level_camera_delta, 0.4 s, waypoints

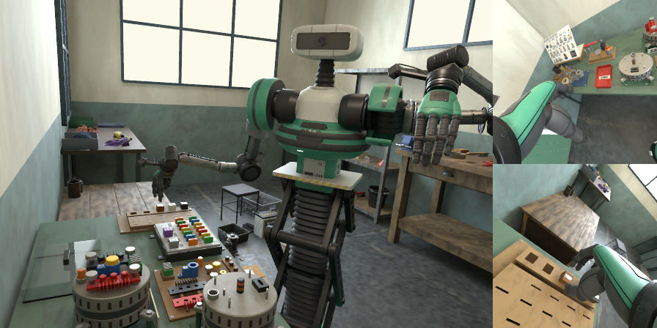R -331 464 1328, -3 100 2, -46 -3 89, 36, tips 15 21 124, 24 72 125, 6 72 125, -10 40 66, -21 39 59. L 370 115 690, 0 100 0, 49 0 87, 96, tips 15 12 123, 21 -106 124, 4 -106 125, -13 -107 122, -28 -104 102. Base. Camera 554, 1 22 97, 100 -6 0

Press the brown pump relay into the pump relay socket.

R495520512501505500501t500500500i500501500m500500500r500500500l500500500 L500500500 B500500500
